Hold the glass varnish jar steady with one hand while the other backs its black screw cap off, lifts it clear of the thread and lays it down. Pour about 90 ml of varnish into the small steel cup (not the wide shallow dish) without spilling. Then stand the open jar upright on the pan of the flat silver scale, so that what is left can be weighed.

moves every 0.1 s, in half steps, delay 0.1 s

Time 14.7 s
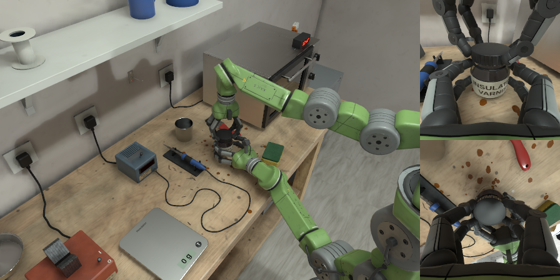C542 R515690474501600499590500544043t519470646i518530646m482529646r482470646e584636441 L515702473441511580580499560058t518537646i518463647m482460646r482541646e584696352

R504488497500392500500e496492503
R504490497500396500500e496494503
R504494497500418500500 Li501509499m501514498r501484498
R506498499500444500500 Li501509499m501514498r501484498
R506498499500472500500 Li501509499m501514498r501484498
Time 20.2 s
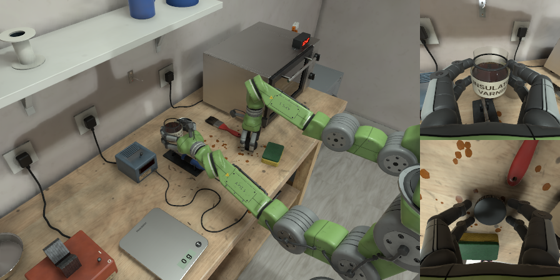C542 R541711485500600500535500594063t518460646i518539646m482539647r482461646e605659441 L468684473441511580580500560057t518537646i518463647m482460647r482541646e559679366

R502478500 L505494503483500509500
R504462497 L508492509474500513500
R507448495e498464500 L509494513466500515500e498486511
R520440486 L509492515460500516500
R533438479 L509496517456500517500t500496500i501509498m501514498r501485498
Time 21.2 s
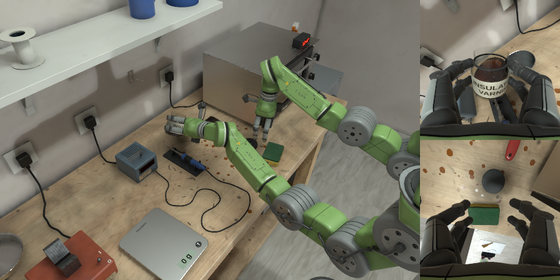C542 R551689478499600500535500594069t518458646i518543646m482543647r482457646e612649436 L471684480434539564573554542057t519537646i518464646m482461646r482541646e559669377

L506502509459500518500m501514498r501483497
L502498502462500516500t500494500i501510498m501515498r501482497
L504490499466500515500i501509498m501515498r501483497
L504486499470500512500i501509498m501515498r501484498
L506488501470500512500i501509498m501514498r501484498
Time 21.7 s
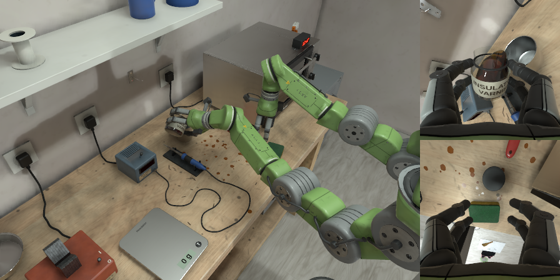C542 R552688478500600500535500594069t518458646i518543646m482543647r482457646e613647436 L472684482427548548563576519057t519537646i518464646m482461646r482541646e559661385

L505486503470500514500i501508499m501513498r501485498
L505490503472498512500t500495499i501508499m501513498r501485498
L505490503475498509500i501507499m501513498r501486498
L504492501481500508500
L504494499483500507500i501508499m501513499r501485498
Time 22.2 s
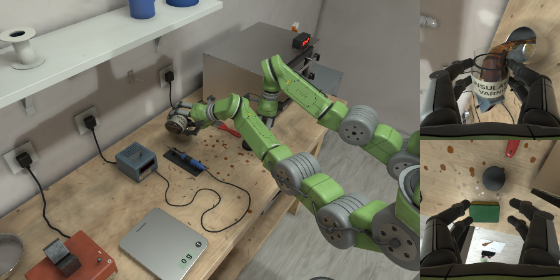C542 R552688478500600500535500594069t518458646i518543646m482543647r482457646e613647436 L472682483421551535554584499057t519537646i518464646m482461646r482541646e559654392

L504494501485500507500i501508498m501513498r501482497
L504494499489500504500
Lt499494499i501509498m501514498r501482497
Li501509499r501484498
Li501509499m501514498r501484498
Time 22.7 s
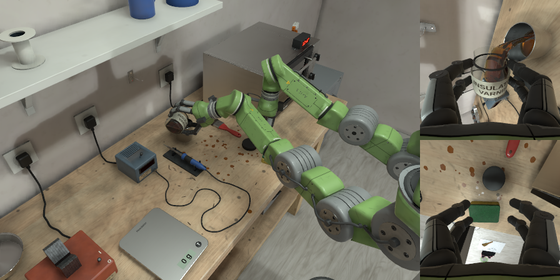C542 R552688478500600500535500594069t518458646i518543646m482543647r482457646e613647436 L473682483419551530551586490057t518537646i518464646m482461646r482541646e560651396

Li501508499m501514499r501484498
Li501509499r501483498
hold
L501496496502500500500i501509499m501514498
L501498496508500498500
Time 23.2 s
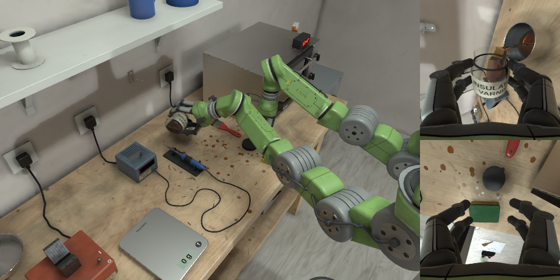C542 R552688478500600500535500594069t518458646i518543646m482543647r482457646e613647436 L473682483420551530551586491057t518537646i518464646m482461647r482541646e559651395

L499500494515500495500
L498502490523500491500
L500502488528500488500
L500504490530500488500
L498504490530500488500
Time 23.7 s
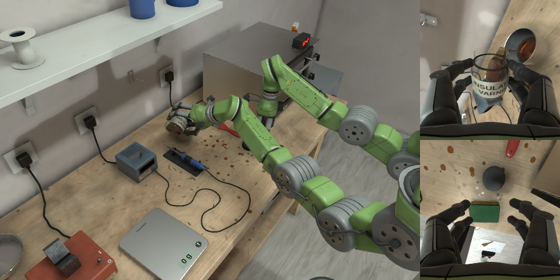C542 R552688478500600500535500594069t518458646i518543646m482543647r482457646e613647436 L472683482424550541558581509057t518537646i518464646m482461647r482541646e559657390

L498506492525500491500
L501504496519500492500
hold
L502496498504500499500
hold
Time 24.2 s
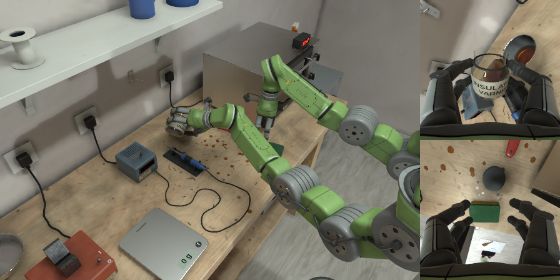C542 R552688478500600500535500594069t518458646i518543646m482543647r482457646e613647436 L472684482427549548563575519057t518537646i518464646m482461647r482541646e559660386

hold
hold
hold
hold
hold
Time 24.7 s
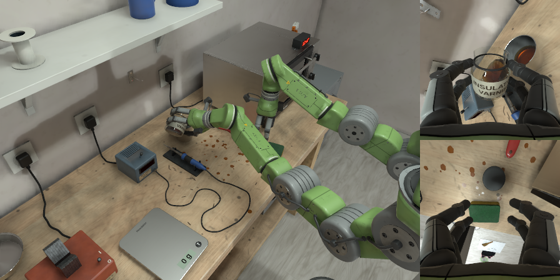C542 R552688478500600500535500594069t518458646i518543646m482543647r482457646e613647436 L472684482427549548563575520057t518537646i518464646m482461647r482541646e559661386

hold
hold
hold
L501496496506500499500
L501496494513500495500
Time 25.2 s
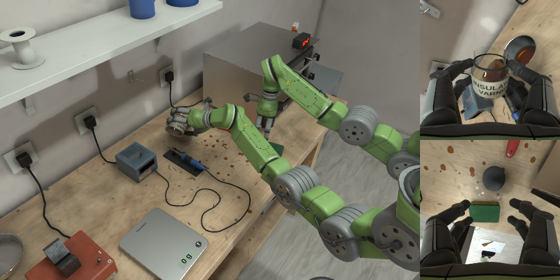C542 R552688478500600500535500594069t518458646i518543646m482543647r482457646e613647436 L472684482427548548563575520057t518537646i518464646m482461647r482541646e559661386

L498496492524500489500
L498494488534502485500
L497494482540502484500
L497496472544500483500
L493500454545502481500
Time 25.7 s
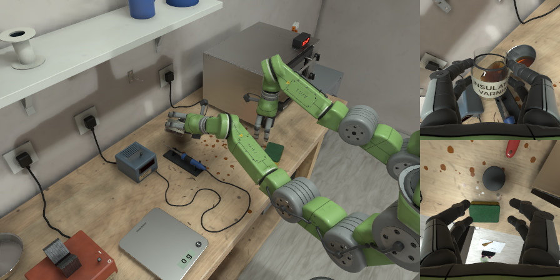C542 R552688478500600500535500594069t518458646i518543646m482543647r482457646e613647436 L471683479433540563572556541057t518537646i518464647m482461647r482541646e559668378

L494502436545504481500
L492500426545504481500
L491502420547504481500
L490502416547504481500
Re500488500 L490504408543504481500t500495500i500508499r500485498
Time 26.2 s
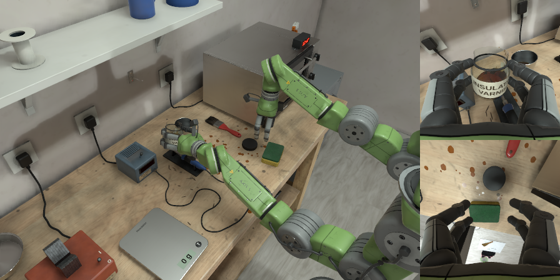C542 R552688478500600500535500594069t518458646i518543646m482543647r482457646e613647436 L468684460442522578581520554057t518537646i518464647m482461647r482541646e562680359

L492504398537506483500
L495504389530508486500
L496504385517510493500
L497504382506510499500
L499504382502510502500
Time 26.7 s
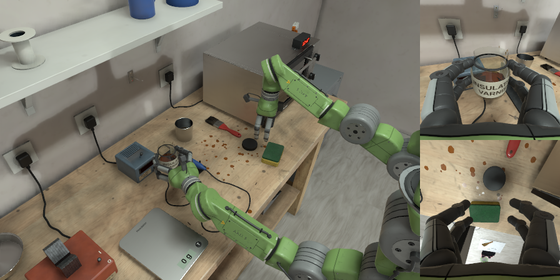C542 R552688478500600500535500594069t518458646i518543646m482543647r482457646e613646436 L466684431449510586586500551057t518537646i518464647m482461647r482541646e567690343

L499504382500512500500m500513498r500486498
L499506382500512500500
L497506380498512500500
L497508382498512500500
L497506382498512500500
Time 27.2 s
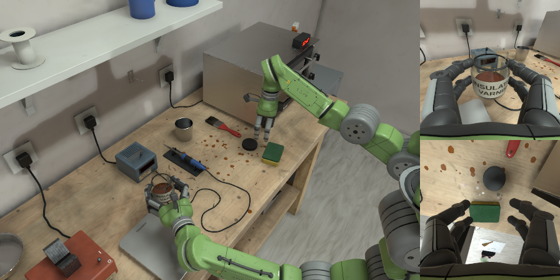C542 R552688478500600500535500594069t518458646i518543646m482543647r482457646e613646436 L465686399458510590591500542057t518537647i518464647m482461647r482541646e568692333

L499516390500510500500
L500526404500508500500t500496499i500507498m500512498
L500542429
L501552451
L501544475t500495500i500508499m500514499r500483498
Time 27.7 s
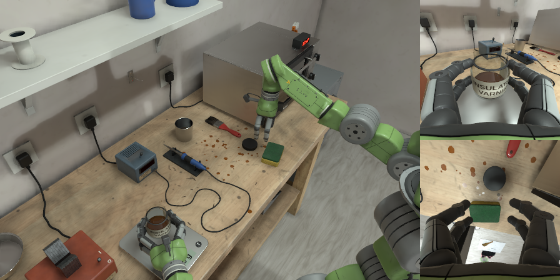C542 R552688477500600500535500594069t518458646i518543646m482543647r482457646e613646436 L465694377463509592593500537058t518537646i518464646m482460646r482541646e565692327

L502530491t500494500i500510499m500515498r500482497
L504518497498500500500
L502508500r500485498
Lt500496499i500509498m500513498r500486498
Li500508499m500512499r500487499
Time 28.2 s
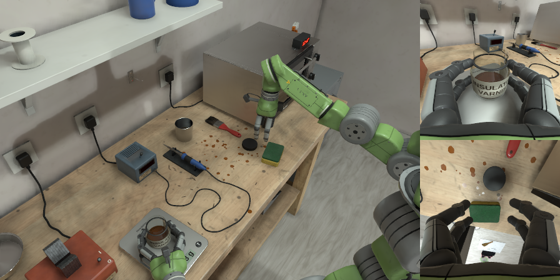C542 R552688477500600500535500594069t518458646i518543646m482543647r482457646e613646436 L464699376463510592593500537057t518537647i518464646m482460646r482540646e565692326

Lt500497500i500507499m500511499r500488499
Lt500497500m500512499
Lt500496500i500508499m500513499r500484498
Lt500495499m500514498
Lt500498499i500504499m500507499r500492499
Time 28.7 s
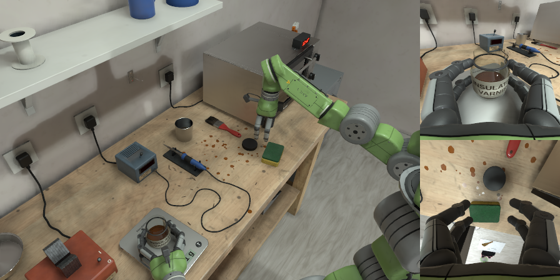C542 R552688477500600500535500594069t518458646i518543646m482543647r482457646e613646436 L464699376463510592593500537058t519537647i518463646m482460646r482541646e565692326

Lt500501500i500501500m500501500r500501500
Li500499500m500499500
Lt500502500i500498500m500498500r500502500
Lt500502500i500497500m500498500r500502500
Lt500503500i500497500m500497500r500503500
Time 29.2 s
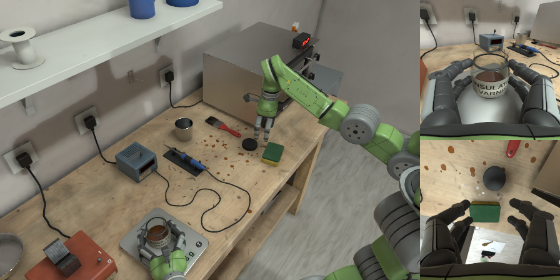C542 R552688477500600500535500594069t518458646i518543646m482543647r482457646e613646436 L464699376463510592593500537061t519539646i518462646m482458646r482543646e565692326

Lt500508500i500492500m500493500r500506500
Lm500495500r500504500
Lm500497500r500501500
hold
L504496497t500505500i500494500m500496500r500504500
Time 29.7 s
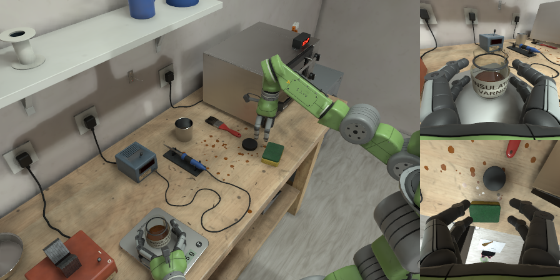C542 R552688477500600500535500594069t518458646i518543646m482543647r482457646e613646436 L465699376463510592593500537077t519547646i518454646m482453646r482547646e565692326

L507490493t500510500i500489500m500490500r500510500
L509480486t500510500i500489500m500490500r500510500
L512466477r500507500
L515450471
L516434468
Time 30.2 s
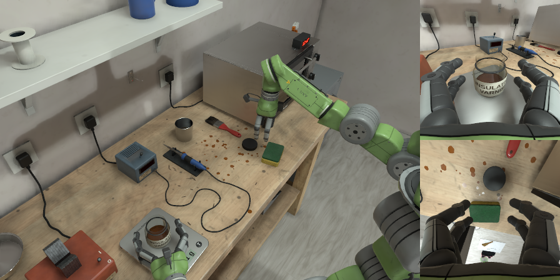C542 R552688477500600500535500594069t518458646i518543646m482543647r482457646e613646436 L466693371463510592593500537099t519558646i518442647m482443647r482557647e566692325

L515424471
L513424473
L512434479
L509452486
L507472493
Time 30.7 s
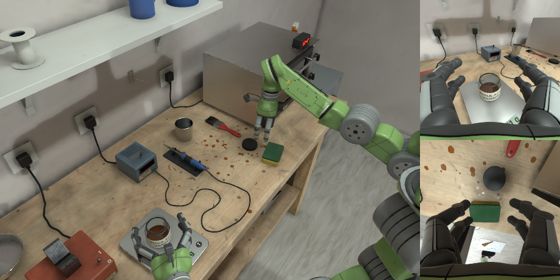C542 R552688477500600500535500594069t518458646i518543646m482543647r482457646e613646436 L469677365463510592593500537100t519558646i518442646m482443647r482558647e566689323

hold
hold
L502498500
L502498500
hold
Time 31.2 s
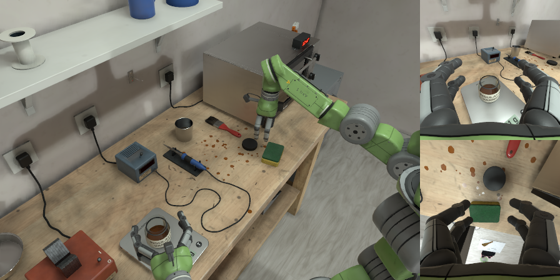C542 R552688477500600500535500594069t518458646i518543646m482543647r482457646e613646436 L469674364463510592593500537100t519558646i518442646m482443647r482558647e565688323

hold
hold
hold
hold
hold
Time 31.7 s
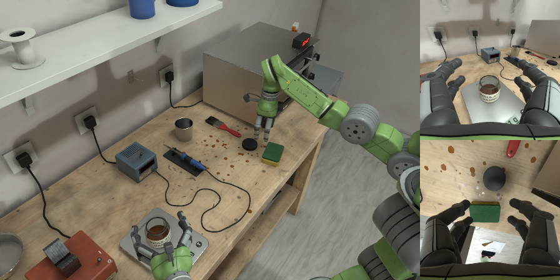C542 R552688477500600500535500594069t518458646i518543646m482543647r482457646e613646436 L469674364463510592593500537100t519558646i518442646m482443647r482558647e565688323

hold
hold
hold
hold
hold
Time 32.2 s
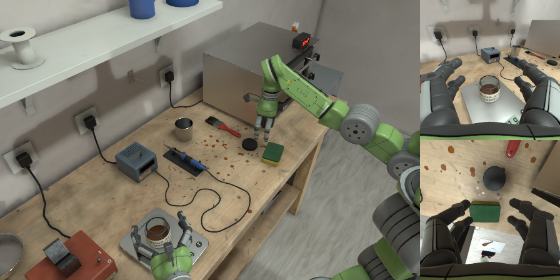C542 R552688477500600500535500594069t518458646i518543646m482543647r482457646e613646436 L469674364463510592593500537100t519558646i518442646m482443647r482558647e565688323

hold
hold
hold
hold
hold
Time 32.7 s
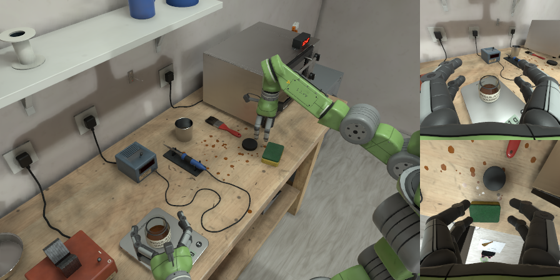C542 R552688477500600500535500594069t518458646i518543646m482543647r482457646e613646436 L469674364463510592593500537100t519558646i518442646m482443647r482558647e565688323

done
